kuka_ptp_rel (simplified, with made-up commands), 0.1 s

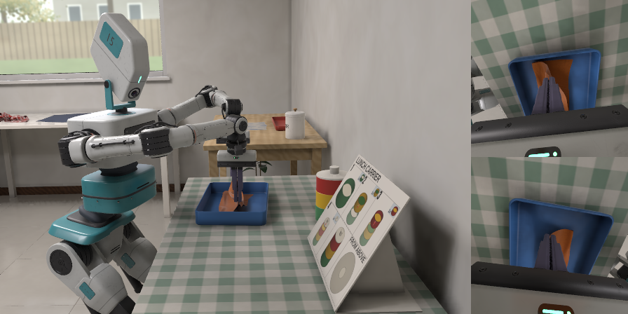R joints 98 6 -92 70 -79 89 -43, 498 25 75, -3 7 -100, -96 -29 0, 2. L joints 127 58 -118 117 -69 80 -21, 400 242 101, 2 -10 -99, 96 29 -1, 2. Torso joints 210. Base. Camera 1054 -1425 571, -35 91 -22, 93 36 -3

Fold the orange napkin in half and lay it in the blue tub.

R: PTP_REL {A1 -0.54, A2 -1.06, A3 -0.26, A4 -2.63, A5 -0.31, A6 -0.21, A7 -1.61}
R: GRIP(0.0)
L: PTP_REL {A1 -1.82, A2 -0.53, A3 -0.40, A4 -2.09, A5 -0.99, A6 -1.10, A7 -1.62}
L: GRIP(0.7)
